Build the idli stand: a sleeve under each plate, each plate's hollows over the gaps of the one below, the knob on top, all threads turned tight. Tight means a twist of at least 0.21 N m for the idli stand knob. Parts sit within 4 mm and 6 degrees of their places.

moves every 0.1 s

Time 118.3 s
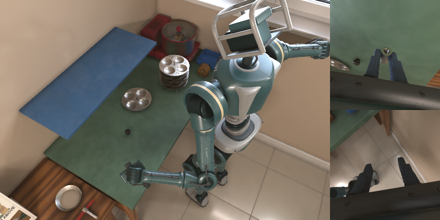C553 R625790546479594527578500562051e694705494 L457795376480585549419513443019e543755348

L511483566504533513500
L512484566504532515500
L512484566504531516500
L513483567503531518500e489508509
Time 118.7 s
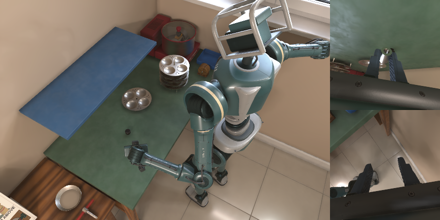C553 R625790546479594527578500562051e694705494 L462788403488579560401496486019e541757350

L514483566503531519500e486508510
L514483565503530521500e484507510
L515483565503529523500e481507511
L515483564503529525500e479508513
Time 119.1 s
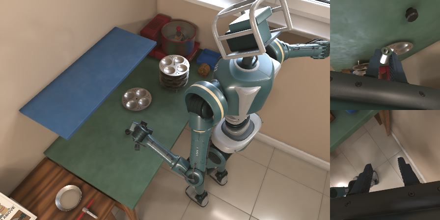C553 R625791546479594527578500562051e694705494 L469781430493574567410466528019e534760354

L516483564503528526500e477508515
L516483563503527527500e475507518
L517483563504526528500e474508522
L517483564504525530500e474508526
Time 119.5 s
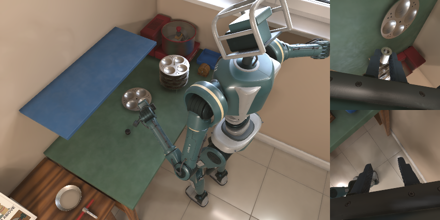C553 R625791546479594527578500562051e694705494 L477773460493567574452433557019e523763362

L518482564504524532500e474508531
L519481563503523534500e476507535
L520482561503522534500e478507538
L521482561502520535500e481506542
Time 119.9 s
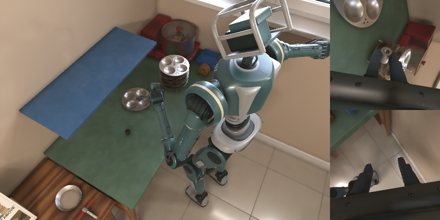C553 R625791546479594527578500562051e694705494 L485765486488560579509421561019e513766376

L521483561502519536500e483504546
L522482559501517537500e486502548
L524483558500516537500e489499550
L525483558498515538500e491496552
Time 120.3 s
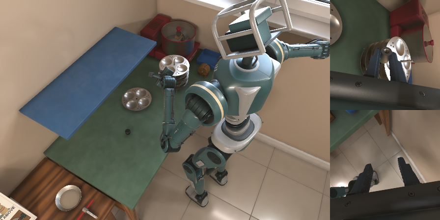C553 R625790546479594527578500562051e694706494 L495758510479550584561440552019e507767396

L526484558497514538500e493493554
R500500500 L528487556496512538500e496490555
L530489554494511537500e499487555
L527493547494509530500e503486548
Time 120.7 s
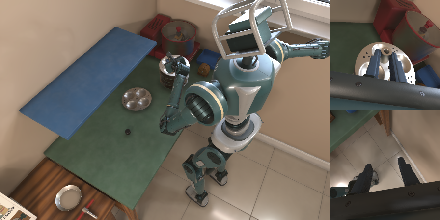C553 R625790546479594527578500562051e694705494 L507753533468542585590485541019e506763418

L522496537495506521500
L512500520497503512500
hold
hold
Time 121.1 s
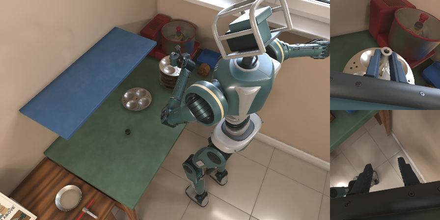C553 R625790546479594527578500562051e694705494 L512753540466540585593500537019e507760428

L499500500
L500500500
L504502498
L508504496
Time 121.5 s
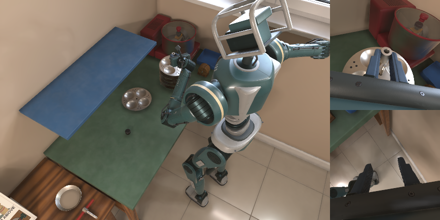C553 R625790546479594527578500562051e694705494 L513753540466540585593500538019e507760428

L507507497
L503507498
L500507500
L500507500
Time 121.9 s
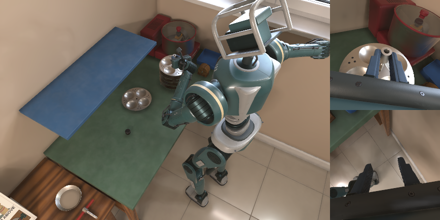C553 R625790546479594527578500562051e694705494 L514756539465540585593500538019e508761427

L500506500
L500505500
L500504500
hold
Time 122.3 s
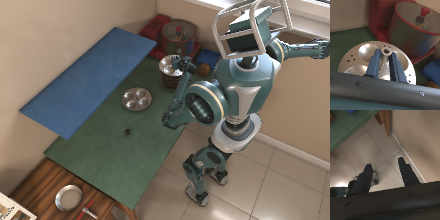C553 R625790546479594527578500562051e694705494 L514758539466540585593500538019e508762426

hold
hold
L500513500
L500526500
L500527499
